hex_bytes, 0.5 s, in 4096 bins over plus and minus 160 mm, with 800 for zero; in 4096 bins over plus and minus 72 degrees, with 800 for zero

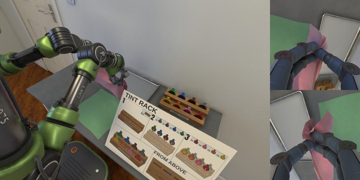R -45 453 491, 14 97 21, -67 25 -69, 0, tips 0 -8 146, 12 4 146, -12 3 147. L -190 453 589, 14 97 21, 45 -26 86, 0, tips 0 9 146, 12 -4 147, -12 -3 147. Base. Camera 661, 5 72 69, 100 -7 0

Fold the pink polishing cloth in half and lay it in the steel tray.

7F184B8E07CE80A7FFFFF8008008008008008008008008008137C38E7843809801FFF800800800800800800800800800800800800
